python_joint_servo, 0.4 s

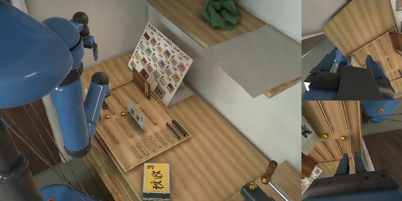R joints -17 -11 117 12 -90 -42, 398 -72 949, 20 28 -94, -87 50 -3, 20. L joints -10 30 80 0 -110 25, 596 125 1026, 0 0 -100, 26 -96 0, 94. Torso joints 806. Base. Camera -505 -810 2136, 62 31 -72, 46 -89 1
right.servo_j([-0.288, -0.184, 2.034, 0.216, -1.573, -0.736])
right.gripper.move(0.020)
left.servo_j([-0.173, 0.521, 1.402, 0.001, -1.920, 0.440])
left.gripper.move(0.094)
torso.move(0.806)
base.move(0.000, 0.000, 0.000)

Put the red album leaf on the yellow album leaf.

right.servo_j([-0.321, -0.164, 1.888, 0.208, -1.443, -0.731])
